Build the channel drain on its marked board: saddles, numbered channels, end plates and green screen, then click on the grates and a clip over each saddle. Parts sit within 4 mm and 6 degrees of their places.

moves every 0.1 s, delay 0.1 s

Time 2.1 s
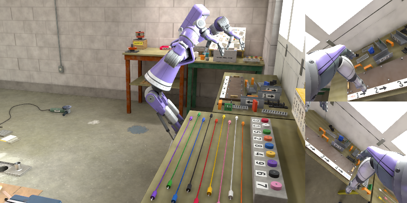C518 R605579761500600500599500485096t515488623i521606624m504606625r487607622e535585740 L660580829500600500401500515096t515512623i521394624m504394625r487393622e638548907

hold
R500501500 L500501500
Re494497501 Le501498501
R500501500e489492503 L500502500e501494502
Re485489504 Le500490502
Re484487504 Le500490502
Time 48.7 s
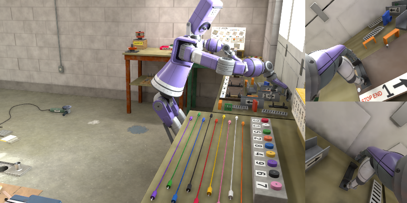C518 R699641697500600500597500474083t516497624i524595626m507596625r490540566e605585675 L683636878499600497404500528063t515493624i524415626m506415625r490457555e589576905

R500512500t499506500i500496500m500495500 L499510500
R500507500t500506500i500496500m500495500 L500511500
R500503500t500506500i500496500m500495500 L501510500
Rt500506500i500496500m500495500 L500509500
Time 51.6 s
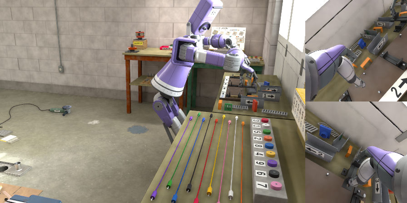C518 R663627757500600500596500472064t514508624i524587625m506587625r490544555e621581690 L677618834499600500419499558083t515502624i524404625m507404625r490460566e607574902

R474503544e522499536 L493500445500510500500
R476506540e521485536 L493500447500510499500
R483512528e515484528 L493500454500509499500
R490517517e508496518 L494501464500507500500
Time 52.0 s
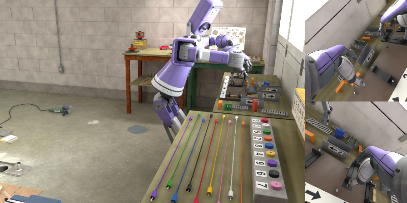C518 R653630773500600500596500471064t514508624i524587625m506587625r490544555e629578705 L674618812500600501428499569083t515502624i524404625m507404625r490460566e623572896

R495512507e503501508 L497500479
R498505502e500502502 L499500493499501500500
Rt502522498m500489499
hold
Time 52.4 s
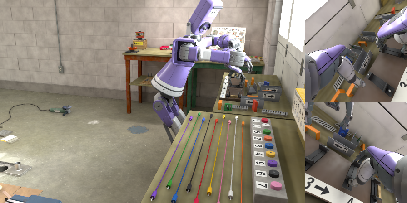C518 R652633775500600500596500471064t514508624i524587625m506587625r490544555e630578707 L673618807500600500430500571083t515502624i524404625m507404625r490460566e627571893

hold
hold
R500504500501501499500
R500508501
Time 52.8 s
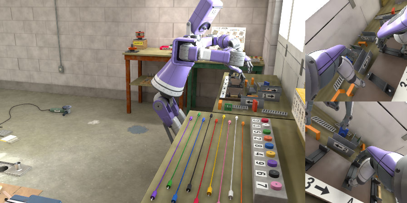C518 R652634775500600500596500471064t514508624i524587625m506587625r490544555e630579707 L673618807500600500430500571083t515502624i524404625m507404625r490460566e627571893

R500510501501501499500
R500509500
R500510500
R500511500
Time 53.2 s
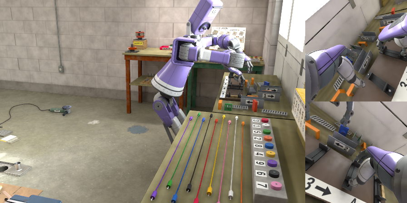C518 R652638775501600501595499470064t514508624i524587625m506587625r490544555e629582707 L673618807500600500430500571083t515502624i524404625m507404625r490460566e627571893

R500511500
R500509500
R500505500
R500502500
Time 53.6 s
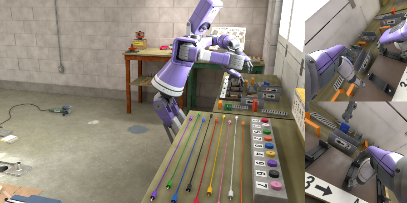C518 R652641775501600501595499470064t514508624i524587625m506587625r490544555e629584707 L673618807500600500430500571083t515502624i524404625m507404625r490460566e627571893

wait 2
R500501500t501511500i499495500m500494500
R500500500t501500500i500500501m500499500
Rt500499500i500501500m500501500
Rt500499500i500502500m500502500
Rt500499500i500502500m500502500
R500498499t500498500i500503500m500503500
R500487498t500492500i500507500m500507500r500498504e501490498
